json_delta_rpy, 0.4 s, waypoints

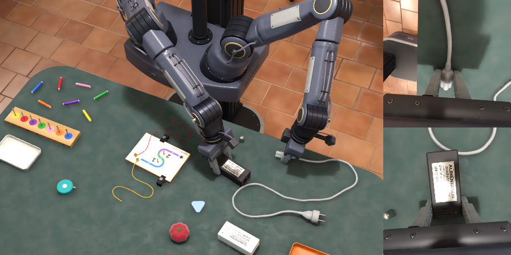R 411 321 18, 4 25 -97, 98 -18 0, 50. L 289 480 16, 5 -26 -97, 98 20 0, 23. Camera 1314 788 1575, -50 -32 -80, -49 87 -4

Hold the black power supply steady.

{"right": {"position": {"x": 0.1, "y": 0.3, "z": -1.0}, "grip": 0.36}, "left": {"position": {"x": 115.0, "y": -18.4, "z": 23.3}, "rotation": {"roll": 0.0, "pitch": 0.0, "yaw": -16.8}, "grip": 0.00}}
